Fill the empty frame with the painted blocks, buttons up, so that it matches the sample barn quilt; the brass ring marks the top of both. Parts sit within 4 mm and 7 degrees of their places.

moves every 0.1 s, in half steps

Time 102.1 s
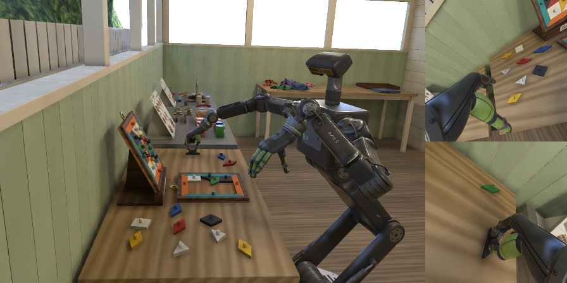C516 R478658768500600498400500509013t515533625i524562625m507560625r490540566l479539560e575588771 L548601530501600500597499525096t515512623i521394624m504394625r487393622l472396602e625603518

Rt500505500i500495500m500495500
Rt500500499i499495500m500499500
Ri499495500
R503498500t500500499i500495500
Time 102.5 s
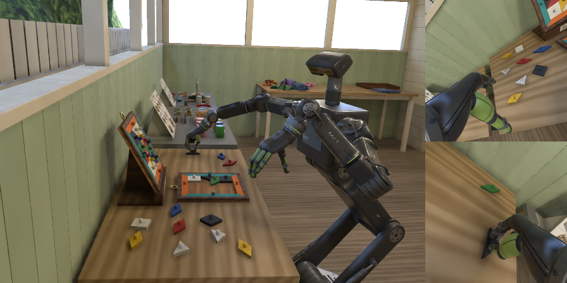C516 R478658768500600498400500509009t515534624i524556626m507559626r490540566l479539560e575588771 L548601530501600500597500525096t515512623i521394624m504394625r487393622l472396602e625603518

Rt500503499i500500499m499498499
Rt501508498i500499499m499496498r500500499l500500499
Rt501510498i499499499m500495498r500500497l501500497
Ri499497499
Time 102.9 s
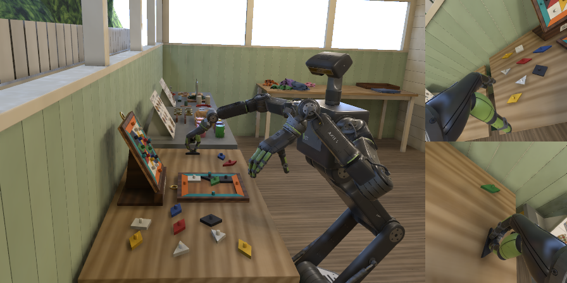C516 R478658768500600498400500508007t515535624i524556625m506558625r490540565l478539559e575588771 L548601530501600500597500525096t515512623i521394624m504394625r487393622l472396602e625603518

Ri499496499m500495498r500500497l501501497
R502492499r500500497l501501497
R502472499
R502452496r500500497l500500498
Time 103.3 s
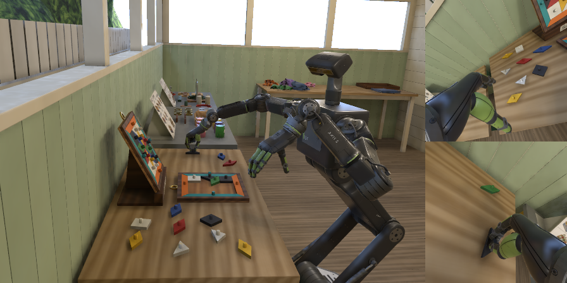C516 R478656768500600498400500508006t515536624i524556625m506558625r490540561l479540555e576588772 L548601530501600500597499525096t515512623i521394624m504394625r487393622l472396602e625603518

R505444483
R509448463r500501497l500500498
R512460437
R516472414t500509497l500501498
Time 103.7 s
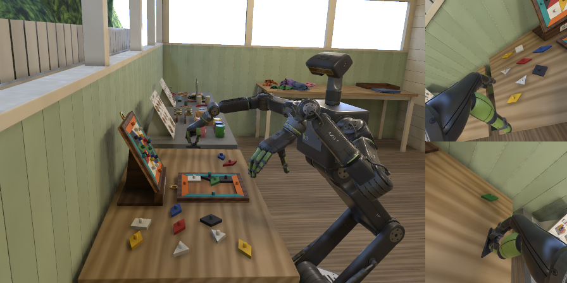C516 R479645760500600498400500508006t515536624i524556625m506558625r490541558l479540553e578586773 L548601531501600500597500525096t515512623i521394624m504394625r487393622l472396602e625603518

R521484397500502500500i499496498r500501499
R522492389
R522498383m500494498r499501499l500501499
R524498385e469492484 Le500502500
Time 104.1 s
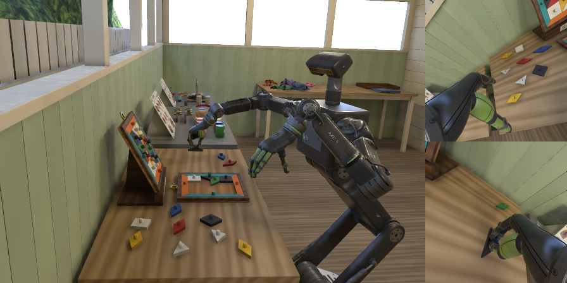C516 R484644737500600499400500509006t515536624i524555625m507558625r490541557l478541551e576586772 L548601530501600500597499525096t515512623i521394624m504394625r487393622l472396602e625603518

R524496385
R524496385r500502499
R524500385
R522498383
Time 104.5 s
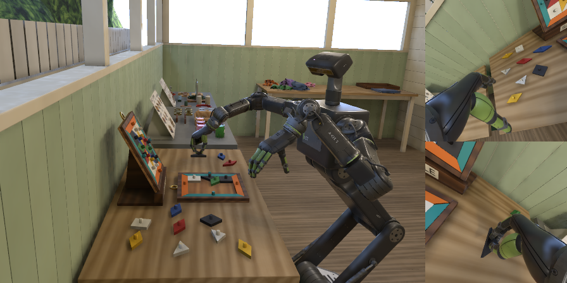C516 R489644712500600499400500509006t515536624i524555625m507558626r490543556l478542551e566585766 L548601530501600500597499525096t515512623i521394624m504394625r487393622l472396602e624603518

R524498382e439494451
R525498383e435488440
R525498386
R525498386
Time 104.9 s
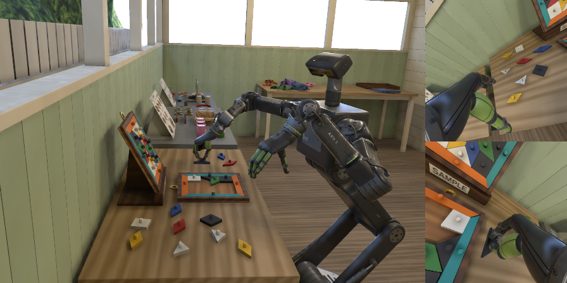C516 R494644686500600499400500509006t515536624i524555625m507558626r490543555l478542551e552584753 L548601530501600500597499525096t515512623i521394624m504394625r487393622l472396602e624603518

R524498385499502498500
R524498385e441498409
R524498385e446498400
R525498386e455496398
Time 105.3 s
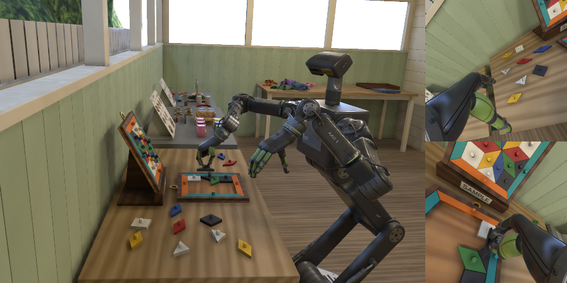C516 R498644664501600499401501510006t515536624i524555625m507558626r490543555l478542551e539584734 L548601530501600500597500525096t515512623i521394624m504394625r487393622l472396602e625602518

R525500389
R523496390
R522498401
R518498417e489502412
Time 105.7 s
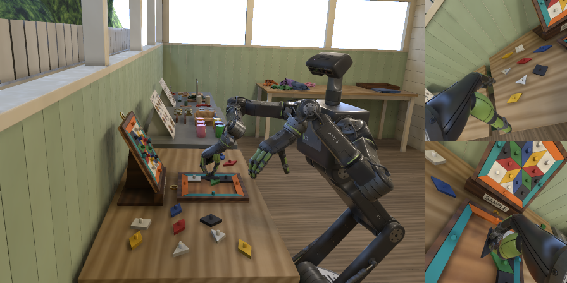C516 R503644639501600499401501510006t515536624i524555625m507558626r490543555l478542551e533585711 L548601530500600500597500525096t515512623i521394624m504394625r487393622l472396602e625603518

R515498435e494498428
R511500453
R508512471
R505524483
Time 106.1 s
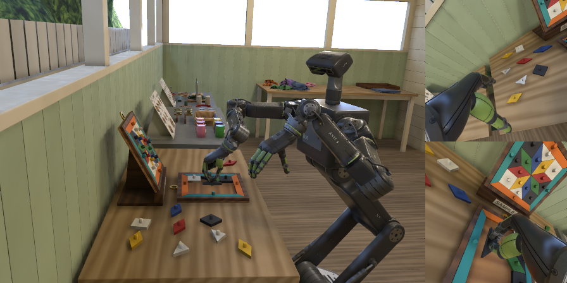C516 R506645625501600500401501510006t515536624i524555625m507558626r490543555l478542551e532585700 L548601530500600500597500525096t515512623i521394624m504394625r487393622l472396602e625602518

R502526493
R503524500
R502516503
R501510504
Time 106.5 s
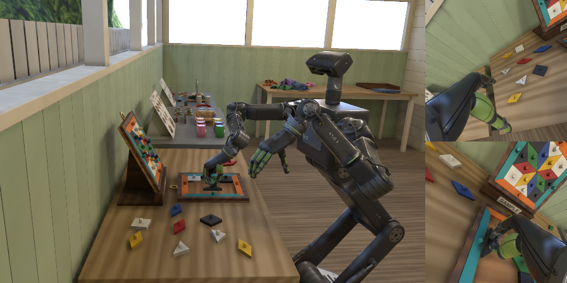C516 R507650624501600499401501510006t515536624i524555625m507558626r490543555l478542551e532589698 L548601530501600500597500525096t515512623i521394624m504394625r487393622l472396602e625602518

R500504503
hold
R501498502
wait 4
R501498504t499509497i499497499m499494497
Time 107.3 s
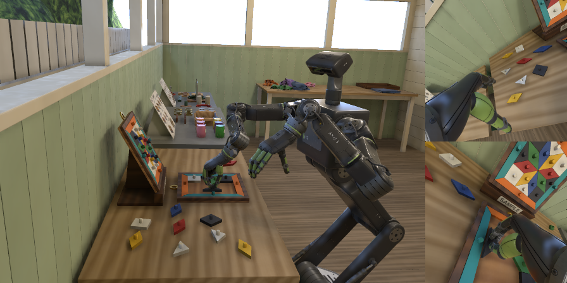C516 R506651624501600499401501510006t515536624i524555625m507558626r490543555l478542551e532589698 L548601530501600500597500525096t515512623i521394624m504394625r487393622l472396602e625602518

hold
hold
R502498503
hold
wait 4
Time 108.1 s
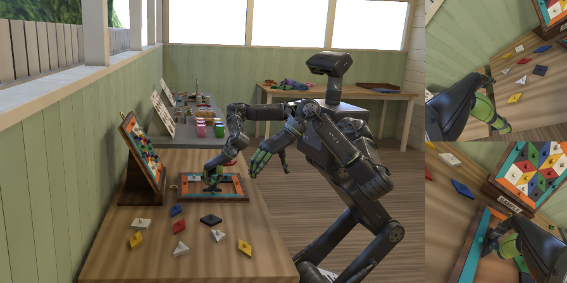C516 R506651624501600499401501510006t515536624i523556625m506557625r490543555l478542551e532589699 L548601530500600500597500525096t515512623i521394624m504394625r487393622l472396602e625602518

R501498502503496500500
R503500500503490500500
R503500500503490500500
R501500502500494500500
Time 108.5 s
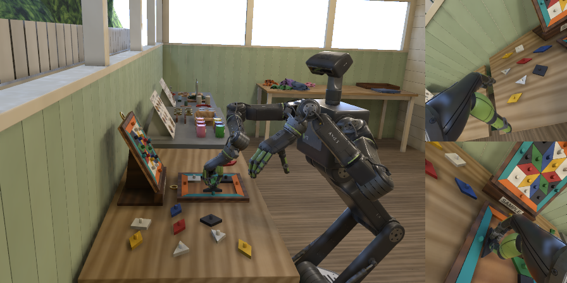C516 R507652624501600501400501505006t515536624i523556625m506557625r490543555l478542551e532589699 L548601530500600500597500525096t515512623i521394624m504394625r487393622l472396602e625602518

R501502502500496500500
R501508502
R501510502
R503510500
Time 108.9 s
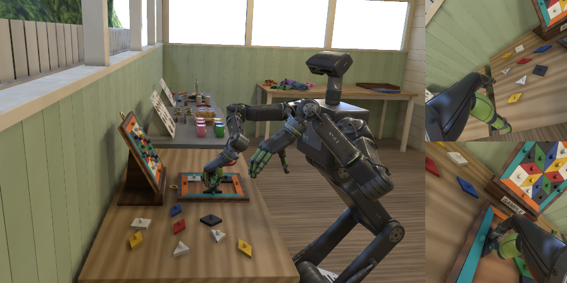C516 R506654624501600501400501503006t515536624i523556625m506557625r490543555l478542551e532590699 L548601530500600500597500525096t515512623i521394624m504394625r487393622l472396602e625602518

R503508498
R503506495
R503506498
R501508502
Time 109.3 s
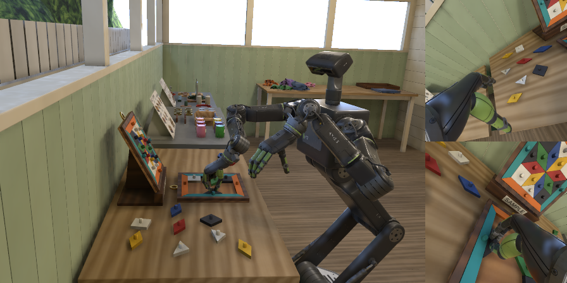C516 R507656623501600502400501503006t515536624i523555625m506557625r490543555l478542551e532591698 L548601530500600500597500525096t515512623i521394624m504394625r487393622l472396602e625602518

hold
hold
R501500502
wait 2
Rt500505499i500499500m500497499
Rt500499500i500499500m500499500
Rt500498500i500502500m500502500
Rt500496500i500505500m500504500
Rt500494500i500509500m500507500r500499502l500499501
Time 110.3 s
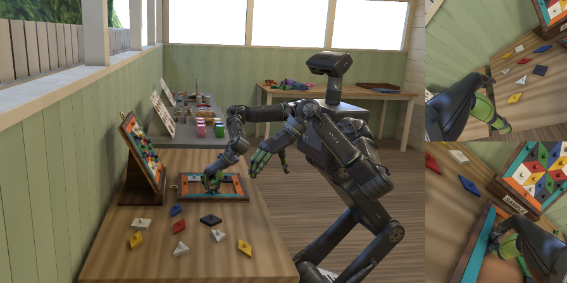C516 R507656623501600501400501503010t514533624i523557625m506560625r490543555l478542551e532592698 L548601530501600500597499525096t515512623i521394624m504394625r487393622l472396602e625602518

Rt501494500m500507500r500496504l501497503
Rt501494500m500504500r500499505l501498505
Rt501496500m500501500r500499503
Rm500499500r500501505l500500502
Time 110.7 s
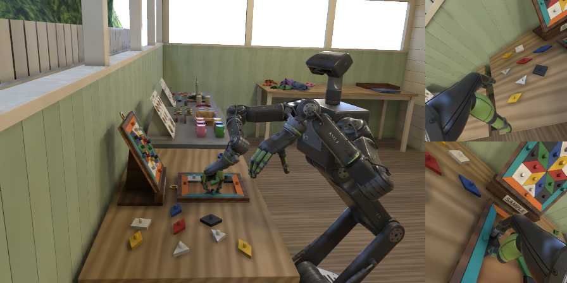C516 R507656623501600501400501503023t515527624i523564625m506566625r490541560l479539555e532592698 L548601530500600500597500525096t515512623i521394624m504394625r487393622l472396602e625602518

Rt500500501l500500502
Rt500503500r500499505l500500504
Rt500508499i500498500m500497499r500499501l501500502
Rt500502500i500500501m501500500r500499501l501500502
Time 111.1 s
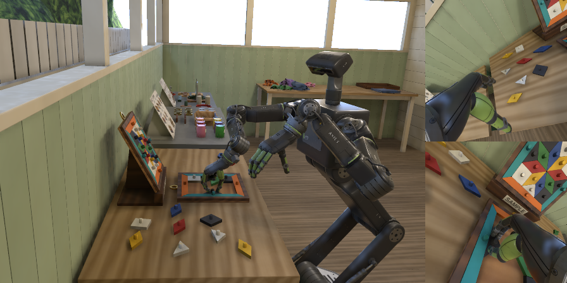C516 R507656623501600501400501503020t515529624i523564625m506564625r490540565l478539559e532592698 L548601530500600500597500525096t515512623i521394624m504394625r487393622l472396602e625602518

Ri500501500m500501500r500500501
R502492503t500493500i500507500m500507500l500500501
R502470503t500494500i500509500e498480501
R501450502t500495500i500505500m500504500e498468504
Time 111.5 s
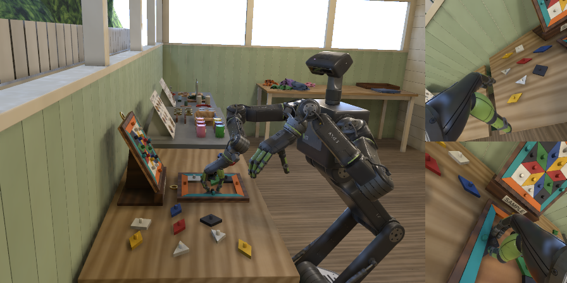C516 R507654623501600501400501503028t515526624i523569625m506569625r490540566l479539560e532590698 L548601530500600500597500525096t515512623i521394624m504394625r487393622l472396602e625602518

R501448502e498470501
R501456502t500499500i500499500
R501470502
R501482502
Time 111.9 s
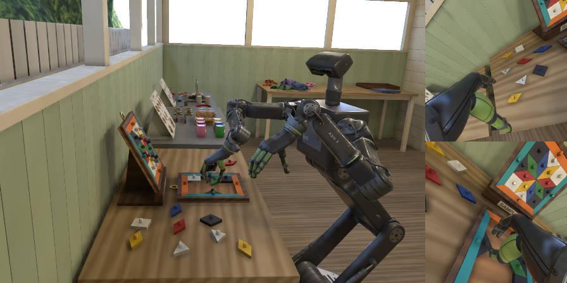C516 R507645623501600501400501503031t515524624i523570625m506570625r490540566l479539560e532585699 L548601530500600500597500525096t515512623i521394624m504394625r487393622l472396602e625603518

hold
hold
hold
B500501499
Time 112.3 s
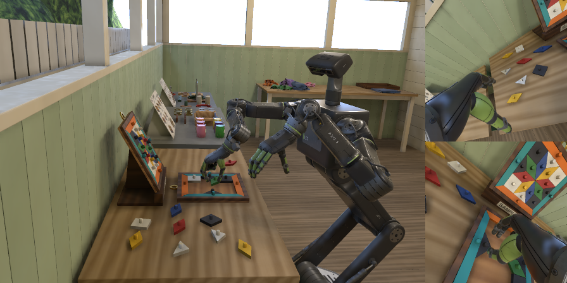C516 R507644623501600502400501503031t515524624i523570625m506570625r490540566l479539560e532585699 L548601530500600500597500525096t515512623i521394624m504394625r487393622l472396602e625603518

B500503492
R501498502 B499507480
B498511468
B498515457
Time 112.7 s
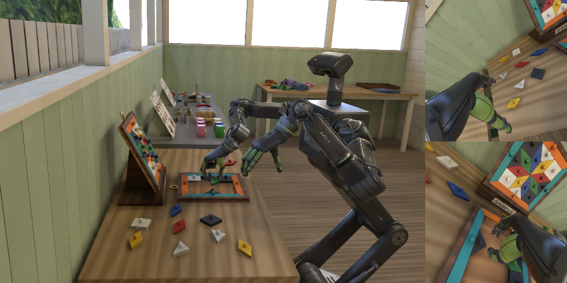C516 R507644629501600501401501510031t515524624i523570625m506570625r490540566l479539560e536585702 L541601533500600500598500518096t515512623i521394624m504394625r487393622l472396602e619603516

B498518446
B498521437
B498524432
B498526427
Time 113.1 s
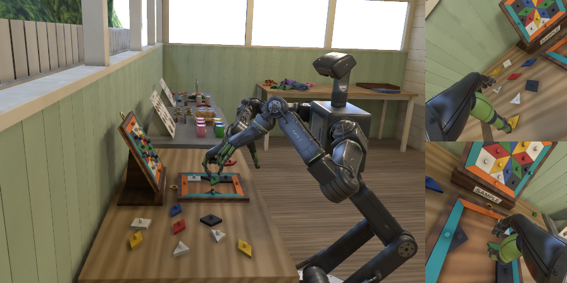C516 R508644645501600501404501530031t515524624i523570625m506570625r490540566l479539560e550585710 L523601544501600500600499498096t515512623i521394624m504394625r487393622l472396602e597603513

B498526424
B498526424
B498526425
B498524429
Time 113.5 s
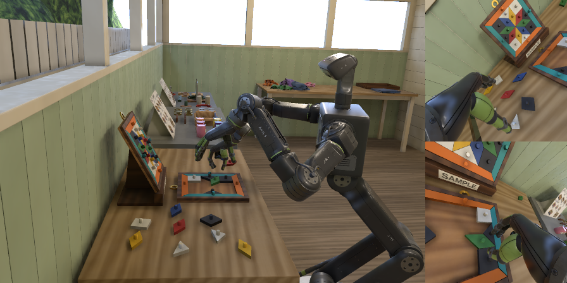C516 R512644661502600501412501548031t515524624i523570625m506570625r490540566l479539560e569585717 L507601559501600500598499478096t515512623i521394624m504394625r487393622l472396602e569603514

B498522434
B498520443
B498517451
B498513462
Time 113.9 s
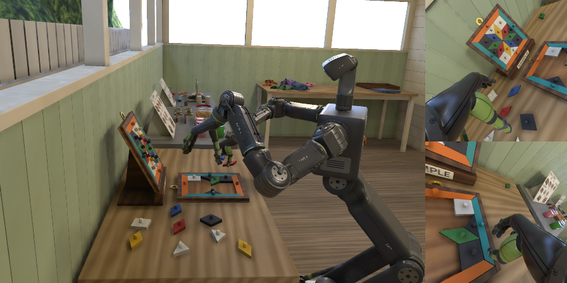C516 R520644675502600501423501564031t515524624i523570625m506570625r490540566l479539560e585585719 L494601577501600500592499460096t515512623i521394624m504394625r487393622l472396602e549603519

B498509474
B499505486
hold
hold
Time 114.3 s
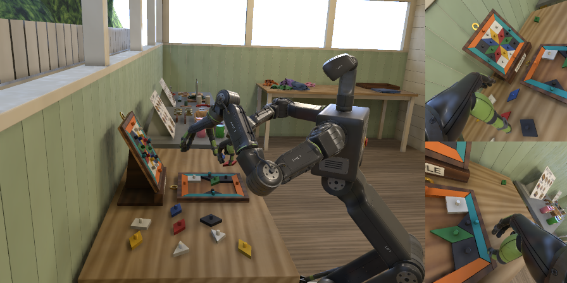C516 R522644678502600500426501567031t515524624i523570625m506570625r490540566l479539560e590585719 L493601580500600500590499456096t515512623i521394624m504394625r487393622l472396602e543602522

hold
hold
hold
R505498516500498500500
